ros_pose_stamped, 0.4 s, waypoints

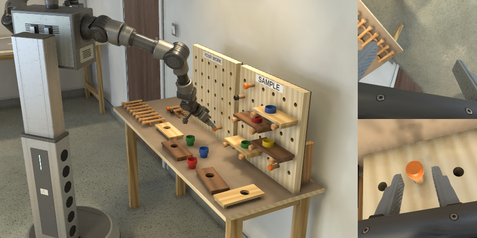R 366 -715 107, 50 -44 -75, 66 75 0, 41. L 373 105 588, 0 0 -100, 0 100 0, 110. Base. Camera -1809 -1429 1076, 86 35 -38, 38 -92 -1
right_pose: {position: {x: 0.3658, y: -0.7151, z: 0.1069}, orientation: {x: 0.328, y: 0.876, z: -0.126, w: 0.331}}
right_gripper: {position: 0.0415}
left_pose: {position: {x: 0.3729, y: 0.1054, z: 0.5881}, orientation: {x: 0.001, y: -1.000, z: 0.000, w: 0.000}}
left_gripper: {position: 0.1100}
base: {forward: 0.0000, left: 0.0000, turn_left: 0.000}

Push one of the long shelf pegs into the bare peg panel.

right_pose: {position: {x: 0.3938, y: -0.5603, z: 0.1075}, orientation: {x: 0.336, y: 0.890, z: -0.107, w: 0.290}}
right_gripper: {position: 0.0375}
left_pose: {position: {x: 0.3726, y: 0.1061, z: 0.5881}, orientation: {x: 0.001, y: -1.000, z: 0.000, w: 0.000}}
base: {forward: -0.0002, left: 0.0000, turn_left: 0.000}
